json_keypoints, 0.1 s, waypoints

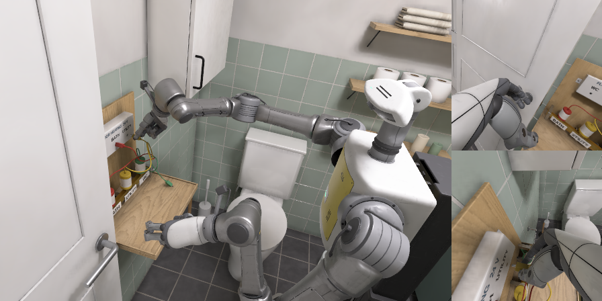R 806 -82 246, 54 40 -74, -4 -86 -50, 2, tips 16 37 135, 20 61 136, 7 48 68, -11 47 60. L 565 221 201, 62 -53 -57, -65 -76 0, 58, tips 13 -14 134, 26 -88 135, 7 -88 135, -11 -44 71. Base. Camera 340 728 790, 15 -84 -53, -96 -25 13
{"right": {"points": [740.9, -130.0, 334.5, 806.5, -72.5, 251.4, 805.6, -91.2, 240.5], "thumb": [16.2, 36.6, 134.6], "index": [19.7, 60.6, 135.9], "middle": [7.1, 48.3, 67.6], "ring": [-10.8, 46.8, 60.2]}, "left": {"points": [489.9, 285.3, 269.5, 539.6, 191.7, 201.0, 590.1, 251.1, 200.9], "thumb": [12.6, -13.7, 133.8], "index": [25.9, -87.7, 135.3], "middle": [7.0, -87.9, 134.9], "ring": [-10.8, -43.6, 71.5]}, "base": [0.0, 0.0, 0.000]}

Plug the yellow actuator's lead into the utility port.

{"right": {"points": [743.7, -129.3, 334.5, 809.5, -72.4, 251.3, 808.8, -89.7, 241.3], "thumb": [19.0, 60.5, 125.8], "index": [21.3, 37.5, 125.8], "middle": [7.1, 47.9, 68.0], "ring": [-10.8, 46.9, 60.2]}, "left": {"points": [490.1, 284.7, 269.7, 539.8, 191.5, 200.8, 590.0, 251.0, 200.5], "thumb": [12.7, -13.7, 133.8], "index": [25.9, -86.9, 135.1], "middle": [6.9, -87.3, 134.9], "ring": [-10.8, -43.5, 71.0]}, "base": [-0.1, 0.1, 0.000]}
